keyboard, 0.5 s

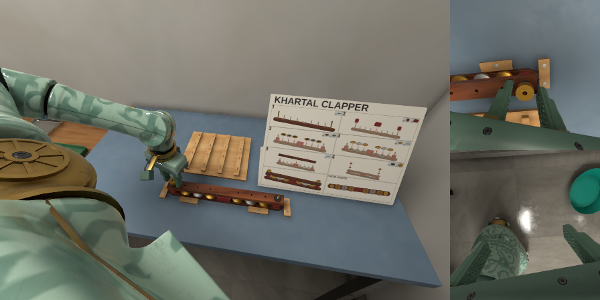R 352 633 -425, -1 100 -1, 1 -1 -100, 110. L -161 510 368, 0 100 1, -88 0 47, 36. Base. Head 43 46. Camera 1397, 0 72 70, 100 0 0

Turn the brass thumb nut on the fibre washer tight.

L> d1 r1 w1 q59 l1
